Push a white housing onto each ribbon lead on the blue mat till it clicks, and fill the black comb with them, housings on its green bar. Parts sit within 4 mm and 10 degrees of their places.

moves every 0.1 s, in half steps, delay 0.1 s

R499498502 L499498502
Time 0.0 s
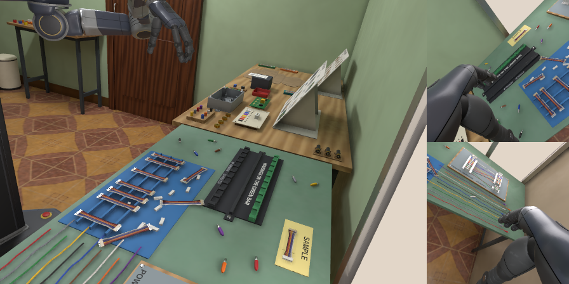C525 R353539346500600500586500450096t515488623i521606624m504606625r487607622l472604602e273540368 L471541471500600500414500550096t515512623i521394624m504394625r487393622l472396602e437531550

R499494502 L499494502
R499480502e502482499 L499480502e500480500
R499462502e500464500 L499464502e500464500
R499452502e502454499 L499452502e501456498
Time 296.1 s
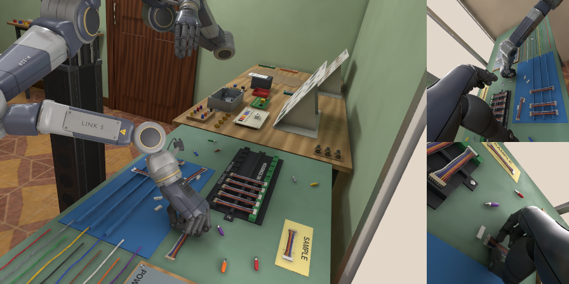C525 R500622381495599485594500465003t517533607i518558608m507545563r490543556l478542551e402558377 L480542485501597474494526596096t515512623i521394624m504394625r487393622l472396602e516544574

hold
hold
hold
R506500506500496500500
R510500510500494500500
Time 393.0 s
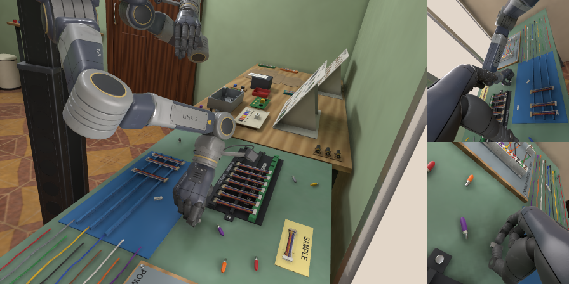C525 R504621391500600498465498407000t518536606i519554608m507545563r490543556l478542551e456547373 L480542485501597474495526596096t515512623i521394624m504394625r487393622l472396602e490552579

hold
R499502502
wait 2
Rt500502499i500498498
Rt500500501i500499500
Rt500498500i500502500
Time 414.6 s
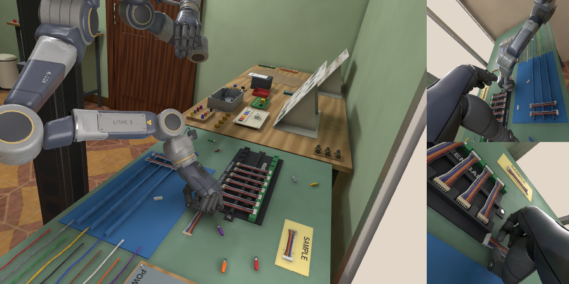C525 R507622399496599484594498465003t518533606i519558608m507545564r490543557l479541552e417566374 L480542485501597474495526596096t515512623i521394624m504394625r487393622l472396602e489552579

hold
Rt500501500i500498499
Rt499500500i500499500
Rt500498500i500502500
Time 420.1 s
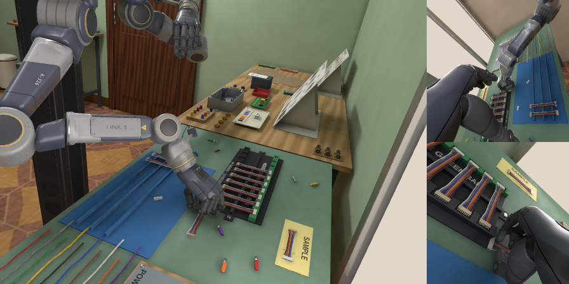C525 R509622401502600498593498463003t510534607i518559608m506545563r490542556l478541551e414568376 L479542484501597474495526597096t515512623i521394624m504394625r487393622l472396602e489552579

hold
hold
R506504534
R503504528
R502502523
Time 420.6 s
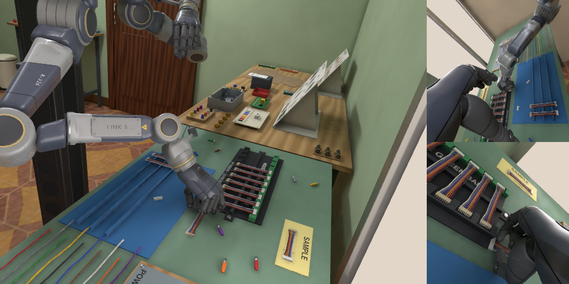C525 R509622402502600498593498463003t510534607i518559608m506545563r490542556l478541551e414569376 L479542484501597474495526596096t515512623i521394624m504394625r487393622l472396602e489552579

R500502518
R498502514
R498502509
R496502505
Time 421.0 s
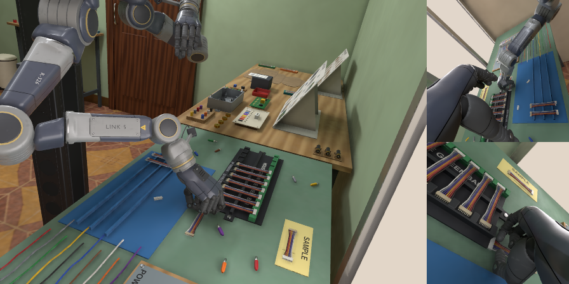C525 R509622402502600499593498464003t510534607i519559608m506545563r490542556l478541551e413568376 L480542485501597474495526596096t515512623i521394624m504394625r487393622l472396602e489552579

R494502500
R494502500
hold
R497502500
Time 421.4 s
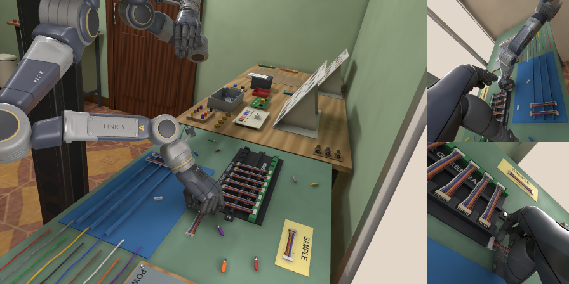C525 R508622401502600500594498465003t512534607i519559608m506545563r490542556l478541551e412567375 L480542485501597474495526596096t515512623i521394624m504394625r487393622l472396602e489552579

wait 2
Rt504512494i501489494r500501500
Rt499500500i500499500r500500499
R497502497t500498500i500501500r500499500
Rt500497501i500503500r500499500
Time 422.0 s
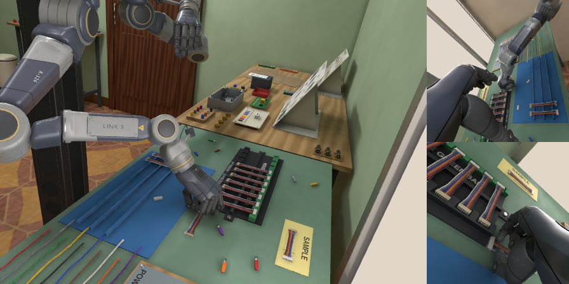C525 R508622401502600500594498465004t511533607i518559608m506545563r490542556l478541551e411567375 L480542485501597474495526596096t515512623i521394624m504394625r487393622l472396602e489552579

Rt500497500i500503500
Rr500501500
Rt500498500
R498500499i500501500
R497500495t500498501
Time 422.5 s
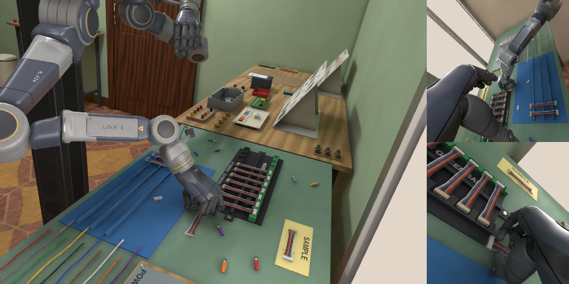C525 R508623401502600500594498465007t511531607i519561608m506545563r490542556l478541551e411567375 L480542485501597474495526596096t515512623i521394624m504394625r487393622l472396602e489552579

R493498489i500502501
R494500492i500501501
R495500496
Ri500499500
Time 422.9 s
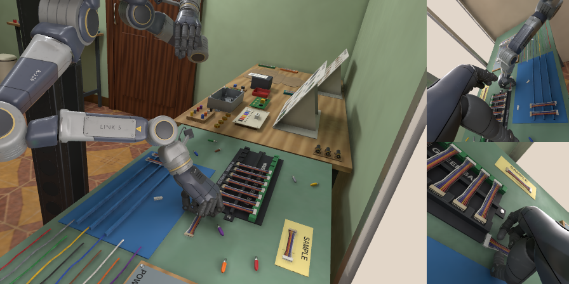C525 R507622399502600500594498465009t512530607i519562608m506545563r490542556l478541551e410566375 L480542485501597474495526596096t515512623i521394624m504394625r487393622l472396602e489552579

hold
hold
Rt506505499i500496499m500499511r500498510l500498508
hold
hold
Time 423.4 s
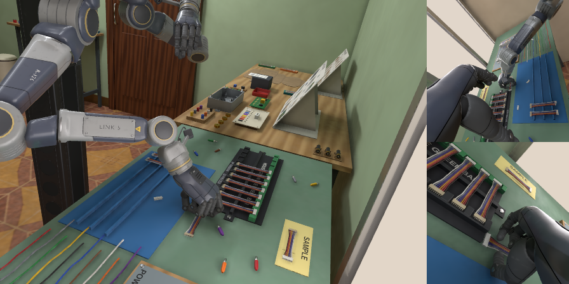C525 R507622399502600500594498465007t513530607i519561608m506544565r490541559l479540553e410566375 L480542485501597474495526596096t515512623i521394624m504394625r487393622l472396602e489552579

Rt502503500m500500503
Rt501501498i500496498r500501500
Rt502509495i502489494m500500498r500500498l501501498
Rt502516490i503483489m500500497r500500497
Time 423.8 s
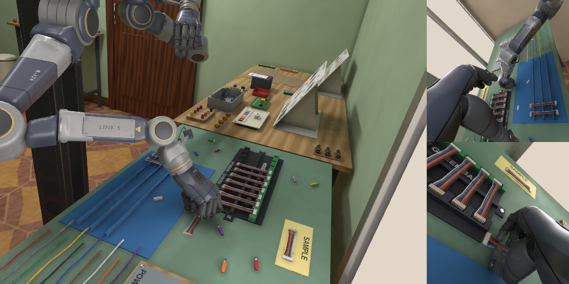C525 R507623399502600500594498465002t517534606i518559608m506543574r490540566l478539559e410566375 L480542485501597474495526596096t515512623i521394624m504394625r487393622l472396602e489552579

Ri503485490m500500497r500500497l501501497
Rt501516491i502485491m500500497r500500497
Rt501514492i502486492m500500497r500500497l500500498
R500498500t501513493i502487493m500500497r500500497l500500498
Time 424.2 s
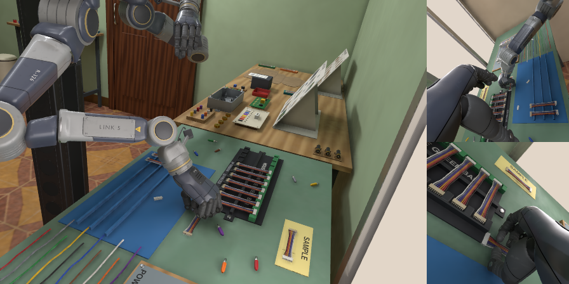C525 R507623399502600500594498465002t518534606i519558608m506543570r490540563l479540556e410566375 L480542485501597474495526596096t515512623i521394624m504394625r487393622l472396602e489552579

R500494500t500511494i501488494m500500497r500500497l500500498
R498488499t500510495i502490495m500500497r500500497l500501498
R497482500t500508495i502491495m500500497l500501498
R497484500t500507496i501492495m500500497r500501498l500501498
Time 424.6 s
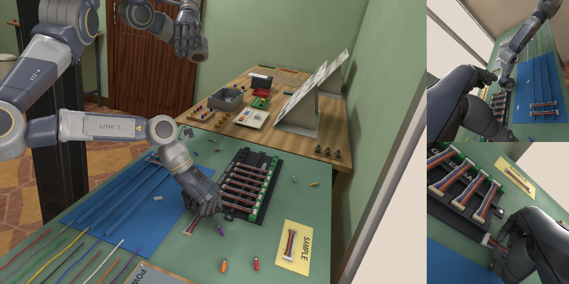C525 R507621399502600500594498465002t517533607i518558608m506544566r490540559l479540554e410566374 L480542485501597474495526596096t515512623i521394624m504394625r487393622l472396602e489552579

Rt500505497i501494496m500501498l500501498
R499496502m500501498
Rt500504497i501495497m500501499r499501499
hold
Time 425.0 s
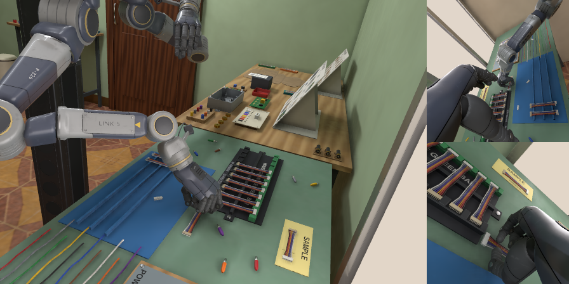C525 R507619399502600500594498465003t517533607i518558608m506545563r490541557l478542551e410565374 L480542485501597474495526596096t515512623i521394624m504394625r487393622l472396602e489552579

Rr500501499
R497488500i501494497r500502499
R497468500t499505497
R497454500
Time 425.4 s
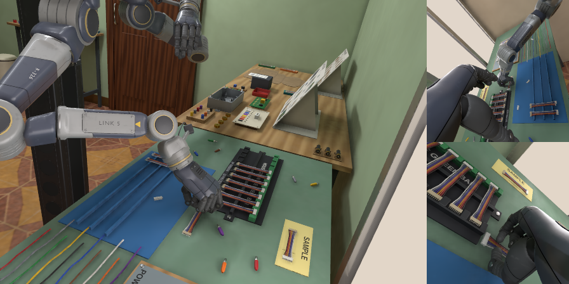C525 R507618399502600500594498465003t517533607i518558608m506545563r490543556l478542551e410564373 L480542485501597474495526596096t515512623i521394624m504394625r487393622l472396602e489552579

R499452502
R499452502e511476483
R499450502
R499450502
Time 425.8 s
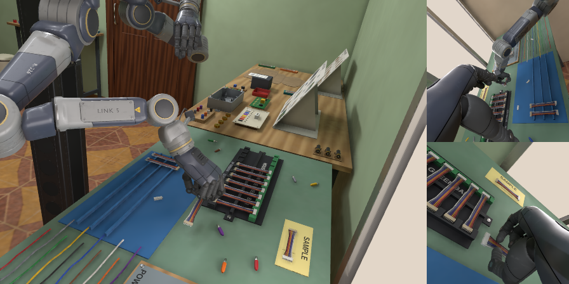C525 R507608399502600500594498465003t517534606i518558608m506545563r490543556l478542551e411561371 L480542485501597474495526596096t515512623i521394624m504394625r487393622l472396602e489552579

R499452502
R497462500
R497482500
R499496502
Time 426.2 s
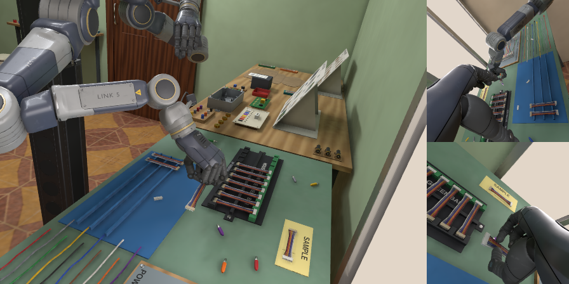C525 R507599399502600499594498465003t517534606i518558608m506545563r490543556l478542551e413557368 L480542485501597474495526596096t515512623i521394624m504394625r487393622l472396602e489552579

hold
hold
L497500500 B500500501
L494498498500502500500 B501500504
L491498492500504500500 B503501507
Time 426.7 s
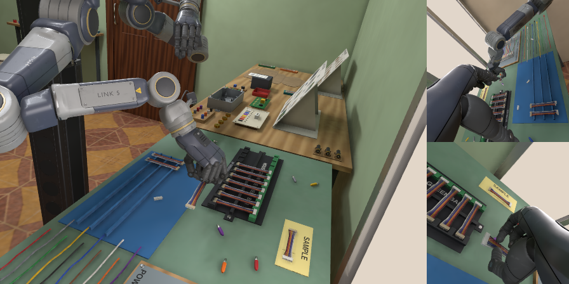C525 R507598399502600500594498465003t517534606i518558608m506545563r490543556l478542551e413557368 L480542485501597474495526596096t515512623i521394624m504394625r487393622l472396602e489552579

L489500488500504500500 B505502511
L489500485500506500500 B506502514
L485500484500508500500 B506502517
L480500480500508500500 B507502519
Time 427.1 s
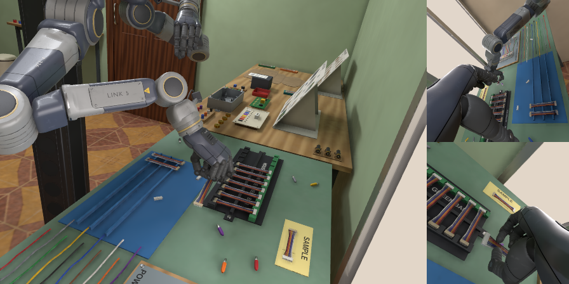C525 R512598402502600500595498468003t517534606i518558608m506545563r490543556l478542551e419557369 L480542485501597474495526597096t515512623i521394624m504394625r487393622l472396602e491551580

L479498478499508499500 B508502521
L480498478499508499500 B508503521
L481500479500508500500 B507503521
R499498501 L482500482500508500500 B507502520
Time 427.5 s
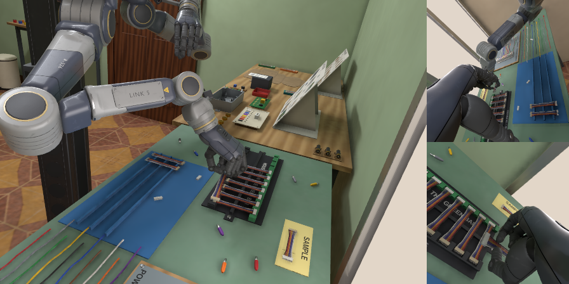C525 R520598409502600500596498474003t517534606i518558608m506545563r490543556l478542551e430557370 L480542484502597474495526596096t515512623i521394624m504394625r487393622l472396602e492549581

L481498483500506500500 B507502518
L484498482500506500500 B506502516
L488500487499506501500 B505502513
Rt499504498i502493496 L489500491 B504501510
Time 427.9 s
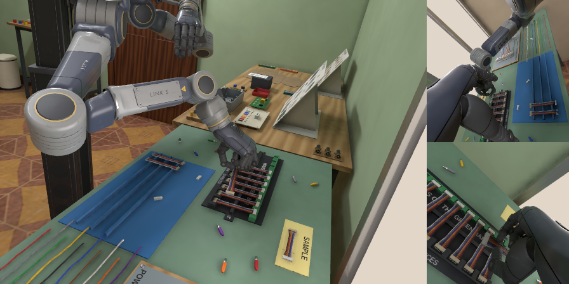C525 R528598417502600500598498480003t517534606i518558608m506545563r490543556l478542551e441557373 L480542485501597475495526597096t515512623i521394624m504394625r487393622l472396602e494547582

L492500494500502500500 B502501506
hold
L496498501
hold
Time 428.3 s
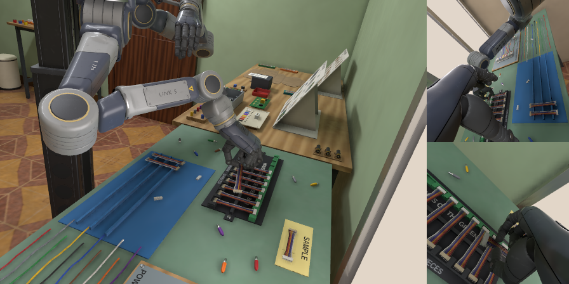C525 R530598419502600500598498481003t516533607i519557608m506545563r490543556l478542551e443557373 L480542485501597474495526596096t515512623i521394624m504394625r487393622l472396602e494547583

hold
hold
R507502515500516500500
R515506530500534500500i500495497
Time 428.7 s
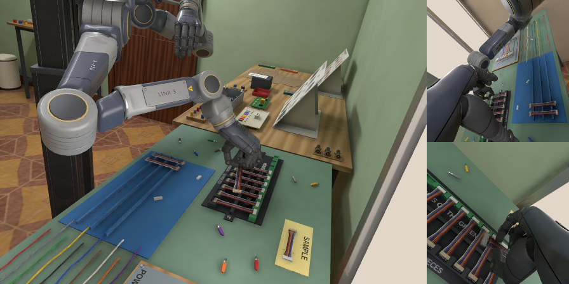C525 R531599420502600500597498477003t516533607i520557608m506545563r490543556l478542551e445558374 L479542485501597474495526597096t515512623i521394624m504394625r487393622l472396602e494547583

R526510546500550500500
R535512557498564501500e624544568
R539514564498574501500e637536591
R538514567499578498500e628528604
